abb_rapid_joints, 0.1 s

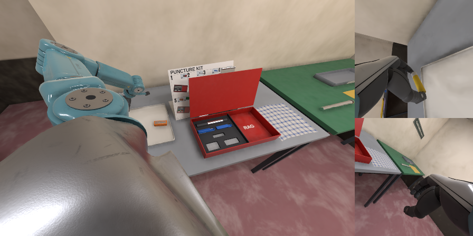R joints 57 62 -64 121 -160 57 -116, 540 -251 174, 34 3 -94, 94 9 34, 37, tips 15 21 124, 21 73 125, 4 73 125. L joints 80 104 -115 95 -122 84 -77, 103 678 69, -45 -16 -88, 34 -94 0, 40, tips 15 -10 124, 15 -87 126, 7 -43 68. Torso joints 328. Base. Head 57 49. Camera 103 65 581, 36 55 -75, 84 -54 0
T_ROB_R: MoveAbsJ [56.6,61.8,-64.4,120.5,-159.6,56.6,-115.5], vmax, fine, tool0;
T_ROB_R: g_MoveTo 36.9;
T_ROB_R: Set_thumb [15.3,20.8,123.9];
T_ROB_R: Set_index [21.0,72.9,125.1];
T_ROB_R: Set_middle [4.2,72.5,125.1];
T_ROB_L: MoveAbsJ [80.5,103.8,-115.3,94.6,-121.6,84.4,-76.6], vmax, fine, tool0;
T_ROB_L: g_MoveTo 40.1;
T_ROB_L: Set_thumb [15.4,-10.0,124.3];
T_ROB_L: Set_index [14.7,-86.9,125.5];
T_ROB_L: Set_middle [6.6,-43.3,67.7];
Set_torso [328.5];
Set_base [0.0,0.0,0.0];
Set_head [57.0,48.9];

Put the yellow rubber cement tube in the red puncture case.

T_ROB_R: MoveAbsJ [56.6,61.7,-64.5,120.3,-159.6,56.5,-115.6], vmax, fine, tool0;
T_ROB_R: g_MoveTo 37.2;
T_ROB_R: Set_thumb [15.4,20.6,123.9];
T_ROB_R: Set_index [21.0,73.1,125.1];
T_ROB_R: Set_middle [4.2,72.7,125.1];
T_ROB_L: MoveAbsJ [81.5,105.9,-109.5,104.5,-122.4,94.0,-74.3], vmax, fine, tool0;
T_ROB_L: g_MoveTo 25.1;
T_ROB_L: Set_thumb [16.4,-30.3,121.6];
T_ROB_L: Set_index [16.3,-65.2,123.7];
T_ROB_L: Set_middle [6.6,-43.3,64.7];
Set_base [0.1,-0.3,0.0];
Set_head [56.9,48.9];
